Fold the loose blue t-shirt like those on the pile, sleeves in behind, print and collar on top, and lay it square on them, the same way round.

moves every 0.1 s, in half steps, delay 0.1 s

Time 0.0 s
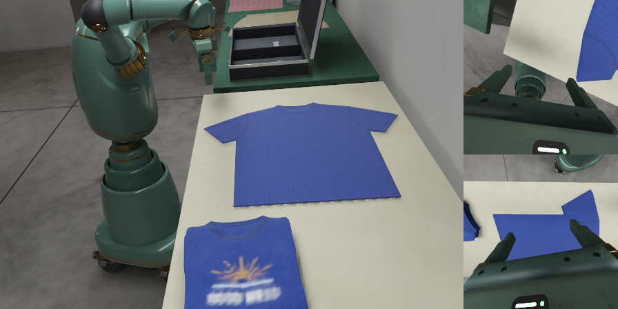C530 R470637613500600501479500598110e399577599 L466670729499600500521500402110e448619799

hold
B499499500
B498496500
R498500499 L498498499 B496492500
B494487500
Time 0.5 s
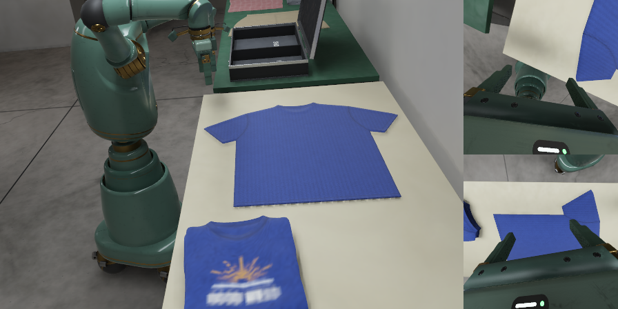C530 R470637613500600500479500598110e399577598 L466670728499600500521500402110e448619798

B492483500
B490480500
B488476500
R498498499 B486472500
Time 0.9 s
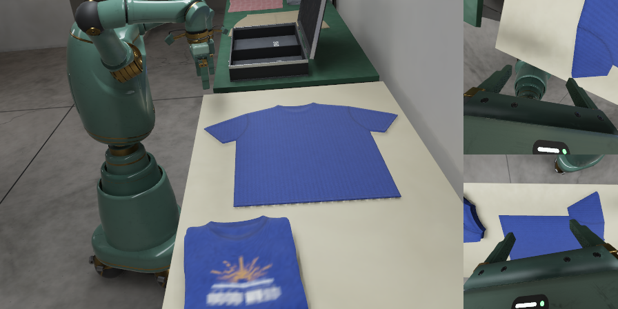C530 R468637604500600500479500598110e397577591 L464670719499600500521500402110e446619790

B485469500
B483466500
B482464500
B481461500
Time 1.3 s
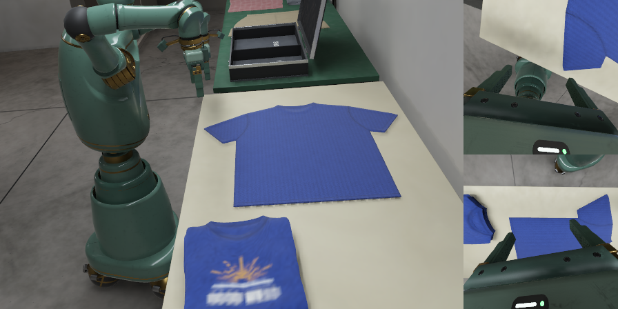C530 R464637589500600501479500598110e393577576 L460670704499600500521500402110e442619776

B480460500
B479458500
B479457500
B478456500
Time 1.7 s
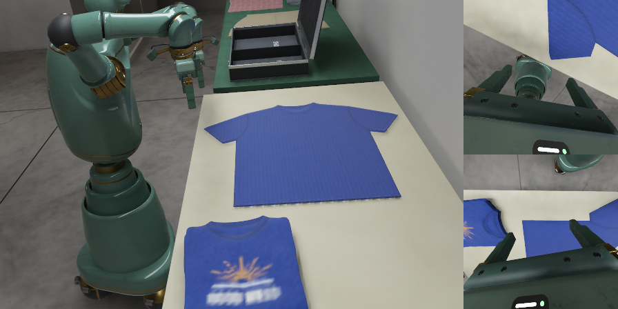C530 R460637572500600501479499598110e388577558 L455670687499600500521500402110e437619757

B478457500
B479458500
B479458500
B480459500
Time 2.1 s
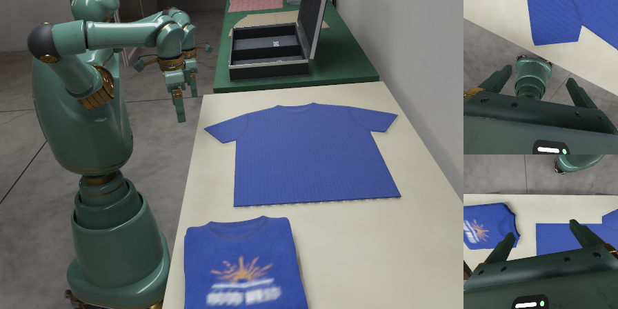C530 R454637549500600501479499598110e383577537 L449670664499600500521500402110e432619737

B481460500
B481461500
B482464500
B484468500
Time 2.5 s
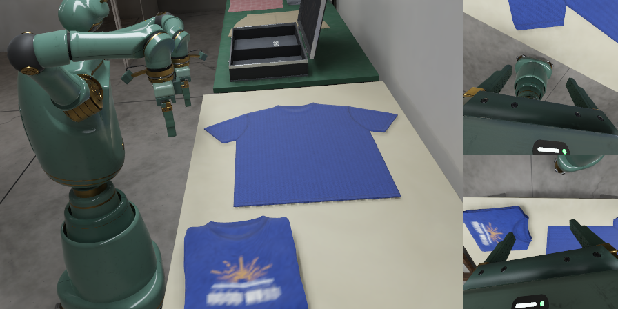C530 R449637530500600501479499598110e378577518 L445670645499600500521500402110e427619718

B485470500
B486473500
B489477500
B490480500
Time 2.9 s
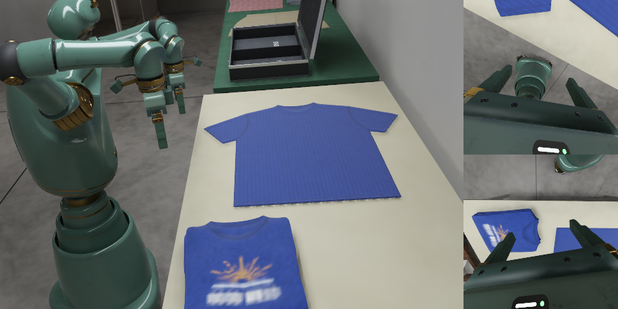C530 R446637516500600501479499598110e375577504 L441670632499600500521500402110e423619704

B492485500
B494488500
B497493499
B499497500
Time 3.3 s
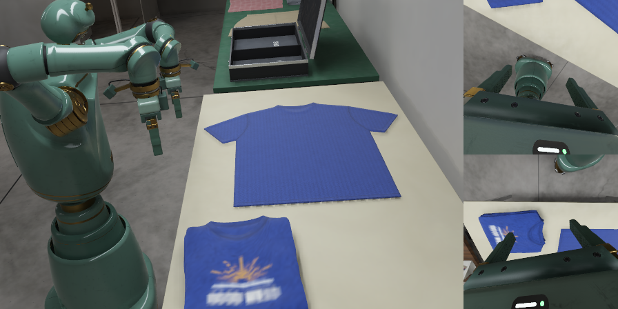C530 R444637510500600501479499598110e373577496 L440670625499600500521500402110e422619696

hold
hold
hold
hold
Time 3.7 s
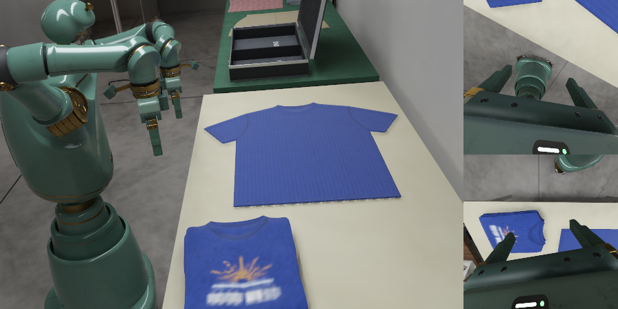C530 R444637510500600501479499598110e373577495 L440670625499600500521500402110e421619695

hold
hold
R504506505500496500500 L501502506500506500500
R509514508500492500495e516520482 L504508512500512500495
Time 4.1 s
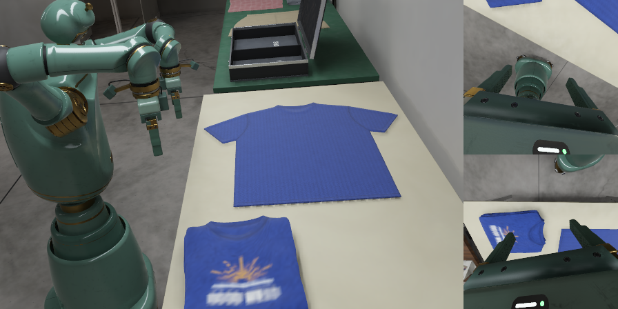C530 R444637509500600501479499598110e373577495 L440670625499600500521500402110e421619695

R514520511500488500500e524532470 L506512516500516500500
R517524514500486500497e527536470 L508512517500518500497
R518526516500484500500e531530477 L509512520500520500500
R520528517500484500496 L509514523500522500496
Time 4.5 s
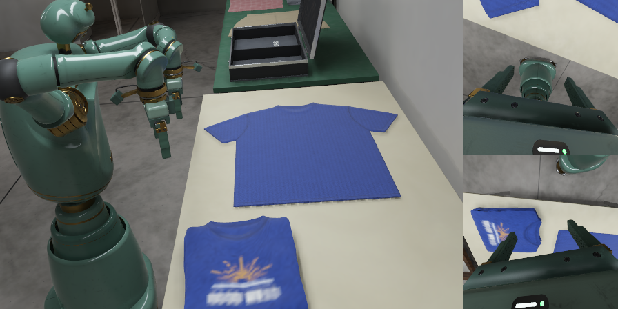C530 R447642512500600501470499595102e377582490 L441673628499600500508500400102e421622698

R521532519500482500500 L511516524500524500500
R523534520500480500495 L513518525501526498495
R525536521501480498500 L513518528501528498500
R526538522501478498495 L512518529500528500495
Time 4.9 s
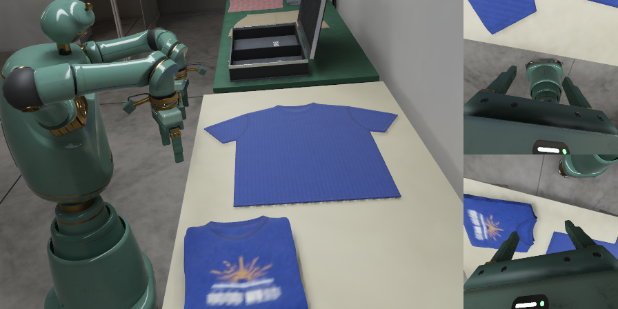C530 R453649516499600501457499590093e385587488 L444676634499600500488500401093e420628701

R528540523498476499500 L514520530500530500500
R530542524498476499495 L515522531500532500495e491540518
R531544525501476498500 L514524533501534498500
R532544528501474498495 L516524534501534498495
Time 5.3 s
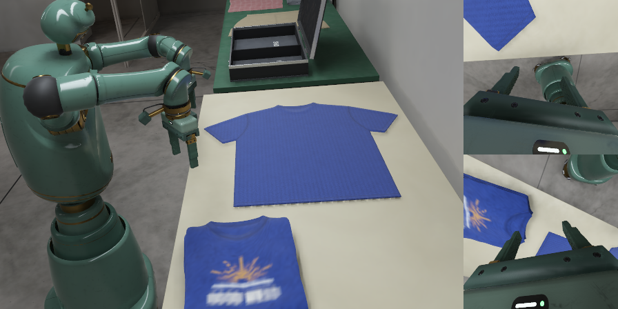C530 R459658521500600500441500581083e395592487 L447681640499600500465499406083e418635705

R532546528501472498500 L515524536502536501500
R533548526500472500494 L517524537502538501494
R533548526500474500500 L517524537500536500500
R534546529501474498495 L515524536501536498495
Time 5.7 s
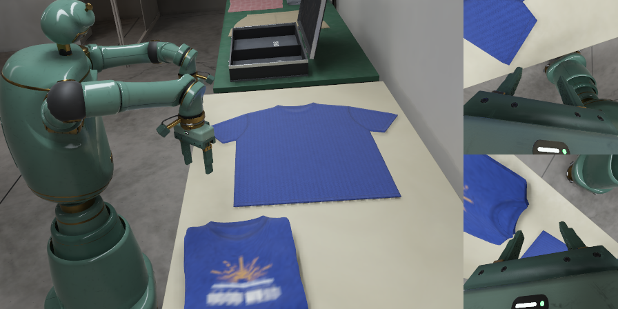C530 R465668527499600500427500569072e406596489 L451686647499600500443500418072e415642709

R535546527501472498500 L515524536501536498500e484540511
R533546526501472498494 L516524534500536500494
R533546526501472498500 L516526534500536500500
R533544526501474498496 L516524534500536500496
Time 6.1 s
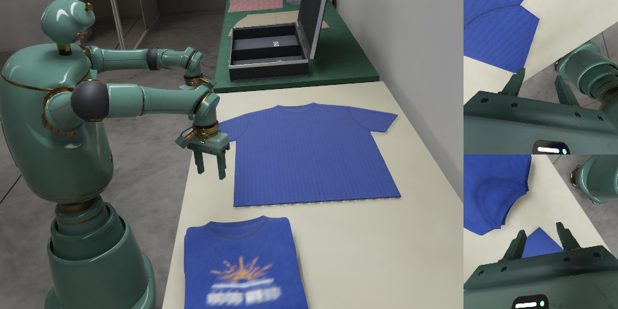C530 R474680533499600500414499550061e416599494 L455692656499600500421499439061e412650712

R531544525499474497500 L513522535500534500500
R530542524499474497495 L514522533501534498495
R530540524500476500500 L514522530501532498500
R528538523500478500496 L512520529500530500496e488530497
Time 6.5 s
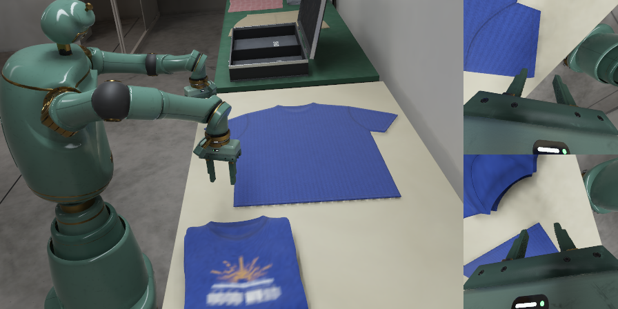C530 R480688538500600500406500535052e426603500 L458696662500600500409499459052e409657713

R526536522501478498500 L513518528500528500500
R525534521501478498497 L512518526501528498497
R524532518501482498500 L511516524503526499500
R522528517499484497497 L509514523500522500497
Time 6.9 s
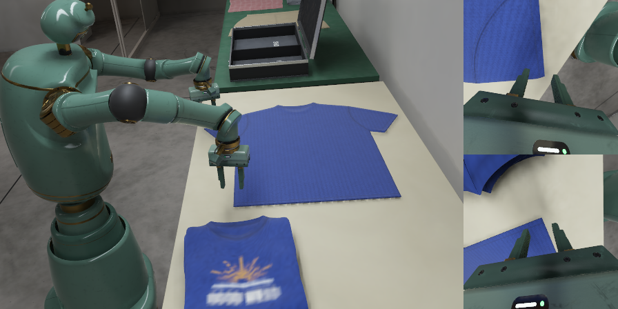C530 R485697543499600500402499519045e433608506 L461701668500600500402500480045e406662713

R519526515499484497500 L509514520500520500500
R516522515500486500500 L507512519501518498500
R514518511500488500500 L505510515501516498500
R512516510500490500500 L504508512500514500500
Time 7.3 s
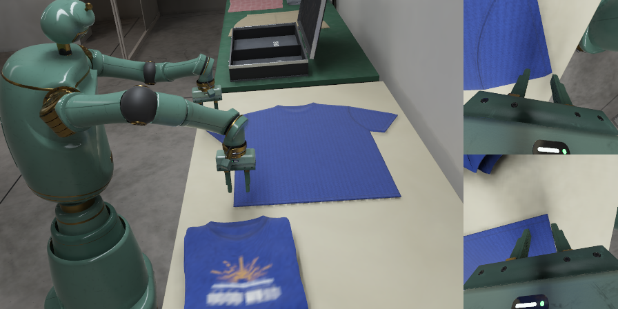C530 R490703547499600500400499506042e438612511 L463704673500600500400500497042e405665713

R506510506 L503504507
R501502503501498498497 L501500503500502500497
R498498499501500498497 L498498499500500500497
hold
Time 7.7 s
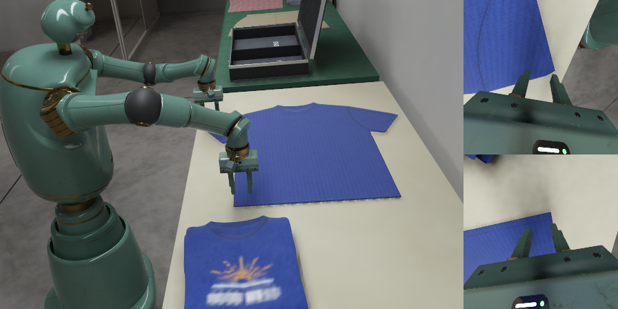C530 R492705548500600500400500502039e440614513 L464705674500600500400500502041e404666712

hold
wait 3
R498496499 L498498499
hold
hold
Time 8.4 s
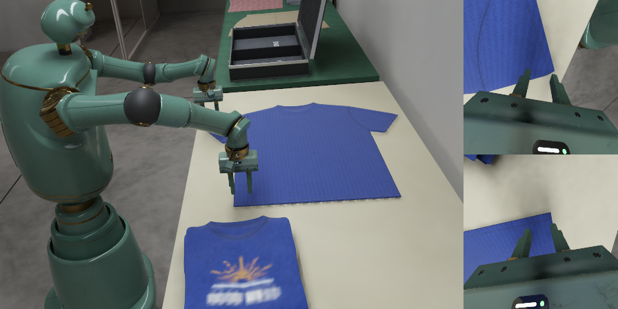C530 R492705548500600500400500503039e439614512 L464705674500600500400500502039e404666712

hold
R498506499 L498504499
R498512499 L498510499
R500516500 L497516498
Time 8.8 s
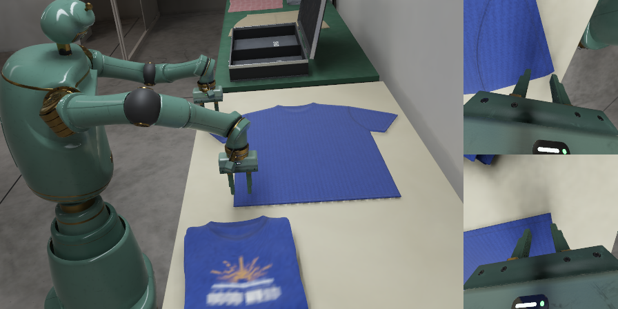C530 R491706548500600500400500503039e439614512 L464706674500600500400500502039e404666712

R499518502 L497520498
R497520501 L497520498
R498520499 L497520498
R500516500 L496518500
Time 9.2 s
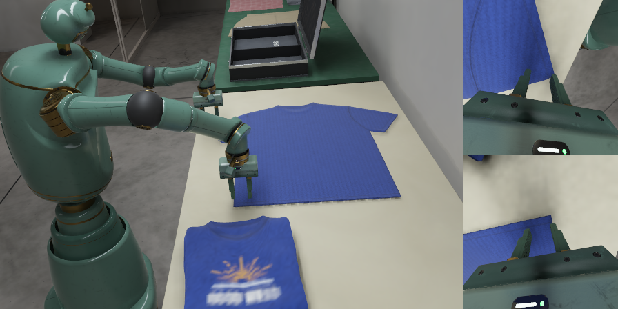C530 R491710548500600500400500503039e440616513 L463710674500600500400500502039e403669711

R499512502 L496512500
R497506501 L498506499
hold
hold
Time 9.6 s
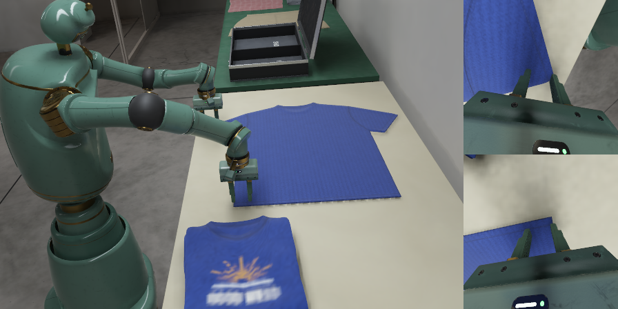C530 R491713548500600500400500503039e441617514 L463713673500600500400500502039e402671711

hold
R500502500 L497502501
R500504500 L497504501
R500506500 L500506500e497510493
R500504500 L500504500
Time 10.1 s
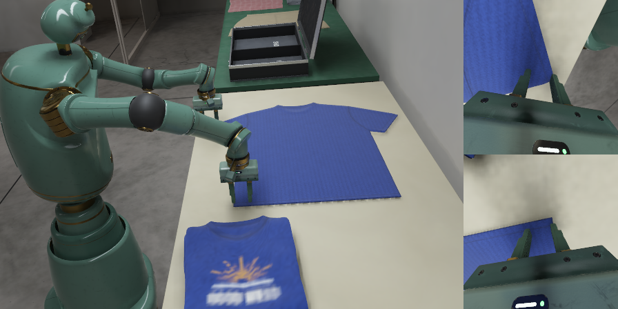C530 R491713548500600500400500503039e441618514 L463714673500600500400500502039e402671711

R498502499
L498500499
hold
hold
R499502502 L500502500
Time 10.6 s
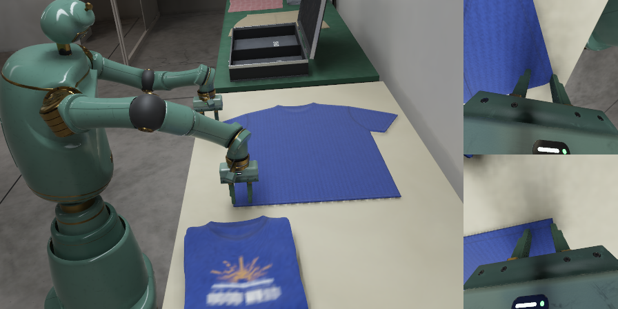C530 R491714548500600500400500503039e441618514 L463714673500600500400500502039e402672710

R499504502 L500504500
R500504500 L498504499
R498504499 L497504501
R498506499
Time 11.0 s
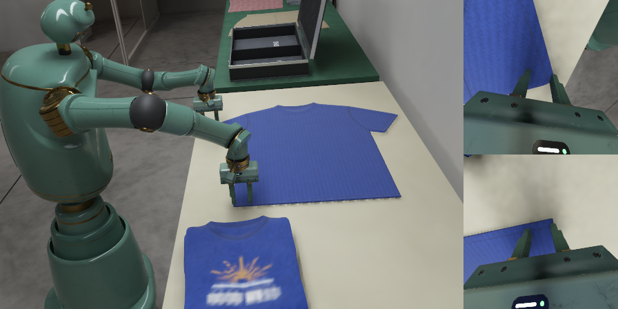C530 R491715548500600500400500503039e441619514 L463715673500600500400500502039e401673710

L500504500
hold
hold
R498504499499500502494 L500504500500500500494
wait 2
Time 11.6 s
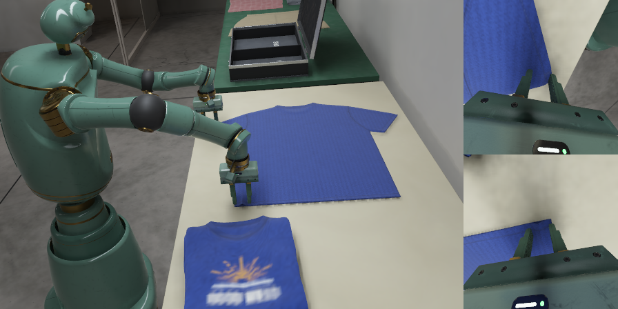C530 R491715548500600500400500503033e442619514 L463715673500600499400500502033e401673710

hold
R498504499500500500495 L499504502502500501495
hold
hold
hold
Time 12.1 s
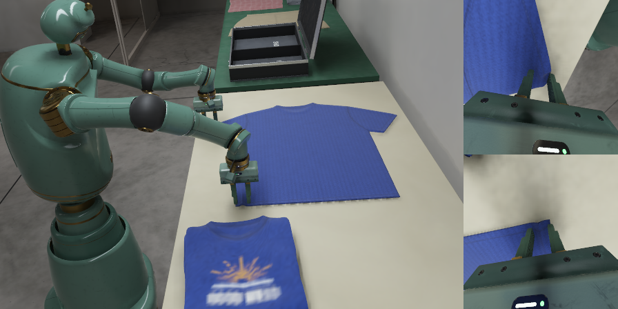C530 R491715548501600500400501503028e441618514 L463715673500600500400500502028e402672710

R498504499501500503495 L499504502500500500495
hold
hold
hold
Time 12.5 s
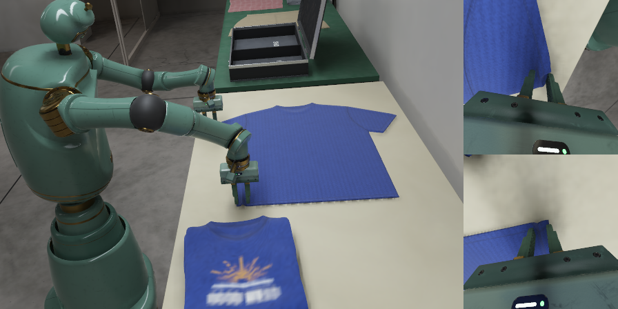C530 R491715548500600500400500503024e442619514 L463715673500600500400500502024e401673710

R497504501500500500495 L500504500500500500495
hold
L497504501
hold
R497504498499500502494 L499504502502500501494
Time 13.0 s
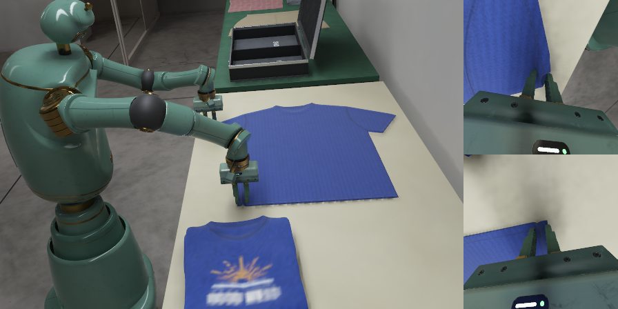C530 R491715548501600500400501503019e441619514 L463715673500600499400500502019e401673710

hold
hold
hold
R498504499499500502495 L500504500500500500495
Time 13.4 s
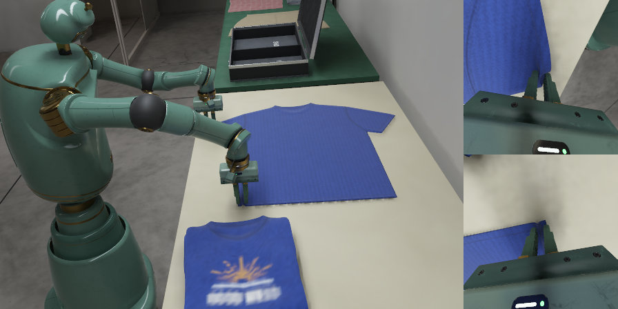C530 R491715548500600500400500503013e442618514 L463715673500600500400500502013e402672710

hold
hold
hold
R498506499502500501495 L497504501500500500495
hold
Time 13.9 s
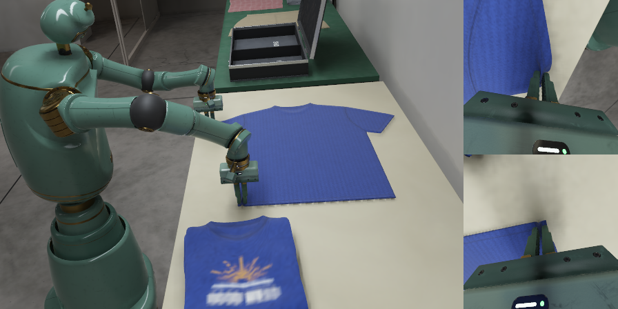C530 R491715548500600500400500503007e442619514 L463715673500600500400500502007e402672710

R498504499500500500500
hold
hold
hold
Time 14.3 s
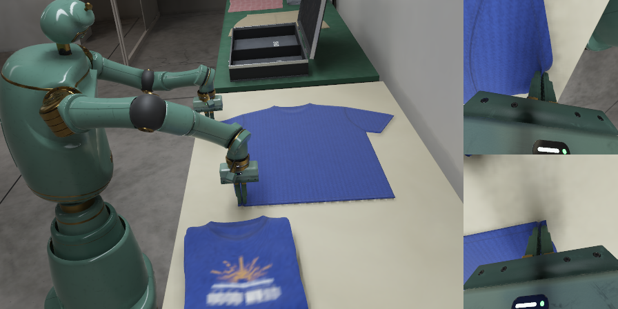C530 R491715548500600500400500502004e442619514 L463715673500600500400500502004e401673710

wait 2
R494500498 L496500500
R491496499 L493496500
R488492500 L488490500
R486488500 L484488502
R481490500 L482492503
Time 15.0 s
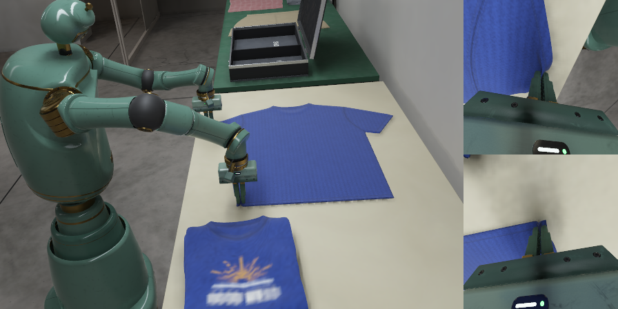C530 R490714548500600500400500502004e441618513 L462714673500600500400500502004e401672711

R478496500 L479496499
R476498501 L477498499
R473498502 L473498502
R471498500 L470498502
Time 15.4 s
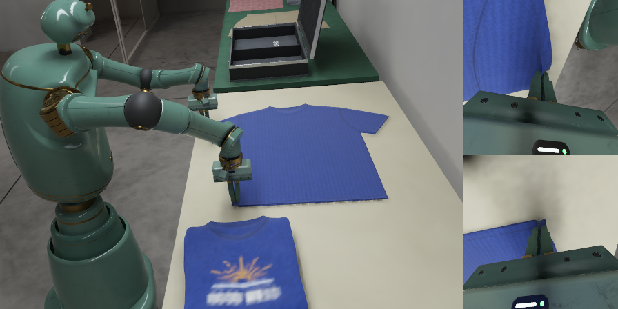C530 R486713548500600500400500503004e439615511 L457713673500600500400500502004e399672714

R468498501e488496482 L468500501
R466500502e489500484 L467500500
R464500501 L464500501
R461498501 L461500501
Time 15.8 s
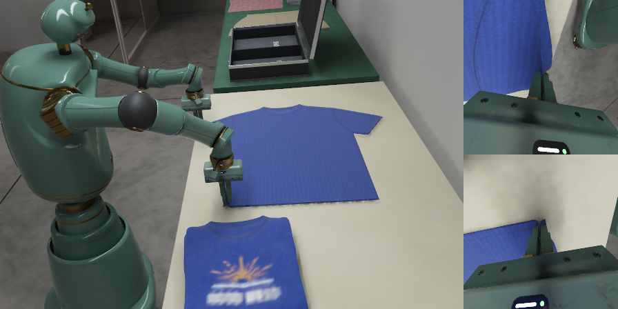C530 R480712548500600500400500502004e437614508 L452713674500600500400500502004e395672718

R458500502 L460500500
R458500502 L460498500
R457500501 L457498501e476504518
R457498501 L457500501
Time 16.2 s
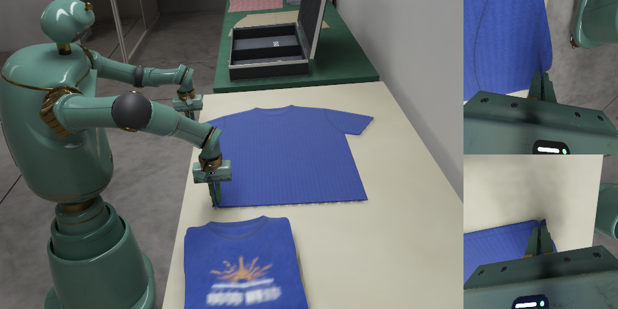C530 R471713548500600500400500502004e434613504 L442712674500600500400500502004e390671723

R455500500 L457500501
R456498502 L457498501
R456500502 L454500501
R456500502 L454500501
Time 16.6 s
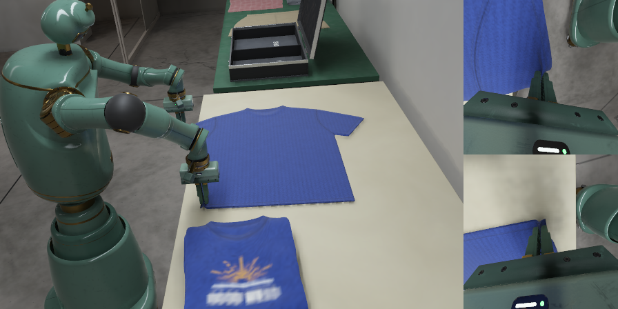C530 R462712548500600500400500503004e430611501 L434712674500600500400500502004e385671727

R457500501 L457500501
R460498500 L460500500
R458500502 L460500500
R461500501 L461498501
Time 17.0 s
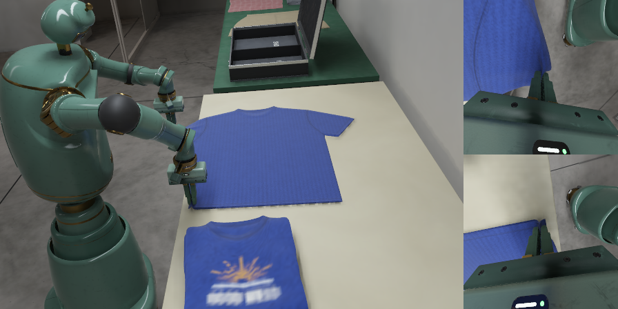C530 R452712549500600500400500502004e428611498 L423712674500600500400500502004e379670730

R464500501e486508484 L466500502e477502509
R467500500e488508485 L468500501
R470500502 L471498500
R475498503 L474500500
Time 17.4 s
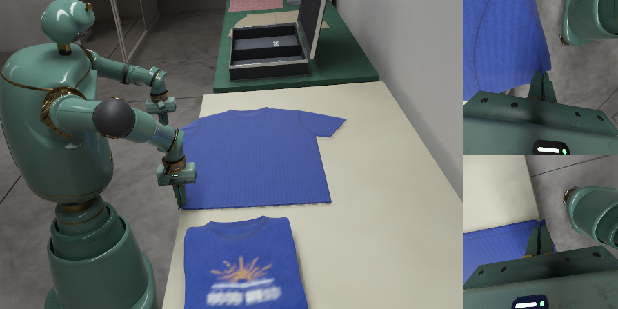C530 R444712549500600500400500503004e425612496 L416712674500600500400500502004e374670733

R478498500 L477500502
R481500500 L483500501
R486500500 L487500499
hold
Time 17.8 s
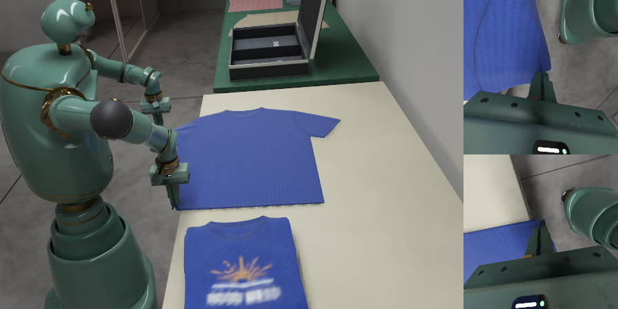C530 R439712549500600500400500503004e424612495 L411712675500600500400500502004e372669734

L497498501
hold
hold
hold
R500492500 L498492499
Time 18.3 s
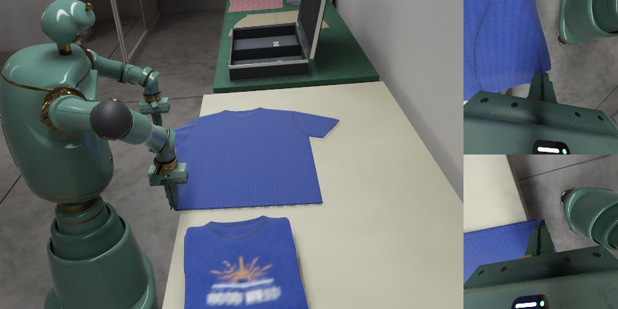C530 R439712549500600500400500502004e424612495 L410712675499600500400499502004e371669735

R500488500 L500482500501500498500
R498492499 L500476500
R498496499 L502472501
R500494500 L503468499
